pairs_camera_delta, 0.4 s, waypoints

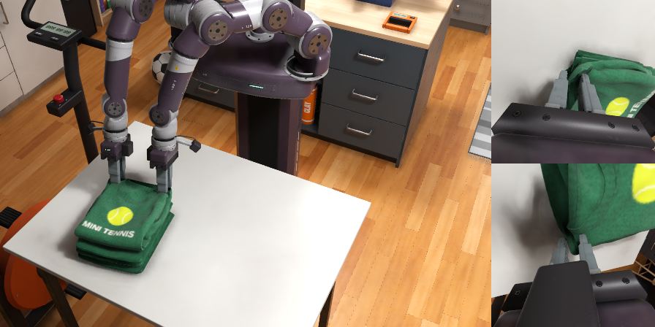R -372 38 1555, -6 89 45, -24 42 -87, 22. L -231 63 1526, -6 89 44, -24 42 -88, 22. Base. Camera 1984, -1 -72 -69

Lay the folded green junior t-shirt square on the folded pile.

R: position x=+6 y=-19 z=+11 rotation rx=+1.4 ry=+0.3 rz=-0.5 | L: position x=+5 y=-18 z=+9 rotation rx=+1.7 ry=+0.1 rz=-0.2 | base forward=+0 left=+0 turn_left=+0.0
